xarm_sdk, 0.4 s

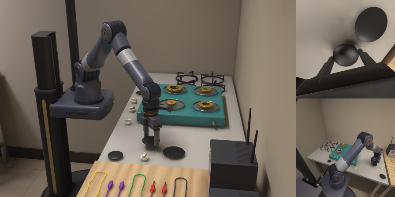R 458 -359 887, 1 -1 -100, 62 -79 1, 79. Base. Camera 650 -1717 1650, -14 91 -38, 99 15 0
arm.set_servo_cartesian([458.0, -358.8, 886.7, 179.5, -0.1, 38.1])
arm.set_gripper_position(611)
base.move(0.0, 0.0, 0.0)

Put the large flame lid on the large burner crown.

arm.set_servo_cartesian([518.8, -276.6, 915.1, 180.0, 0.0, 31.5])
arm.set_gripper_position(512)
